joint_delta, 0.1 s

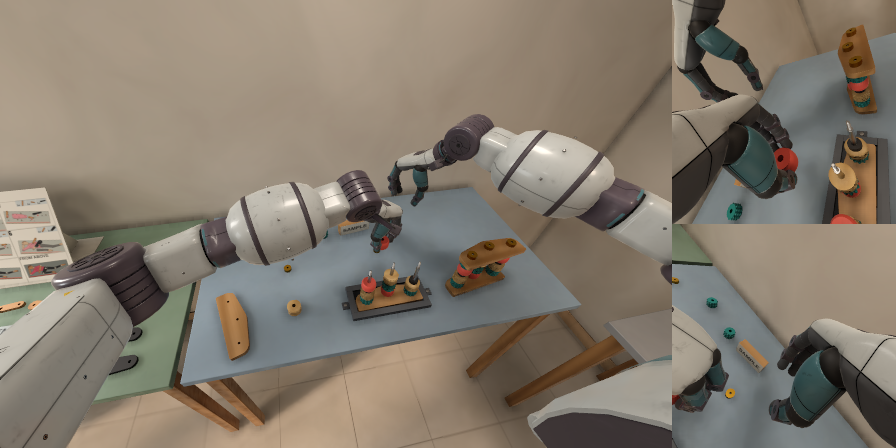R joints 56 66 -44 102 69 -60 9, 698 -400 1029, -1 1 -100, 94 35 -1, 50, tips 21 23 153, 34 93 154, 9 94 155. L joints 77 9 -82 95 46 -63 33, 594 -288 965, 0 0 -100, -58 81 0, 32, tips 21 -31 153, 34 -83 154, 9 -85 155. Torso joints 546. Camera 138 -22 1528, 69 -19 -70, -27 -96 0

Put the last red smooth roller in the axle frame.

R502500500501492500504501t500500500i500501500m500500500 L509461494519513478499485t501490498i499506499m500505498
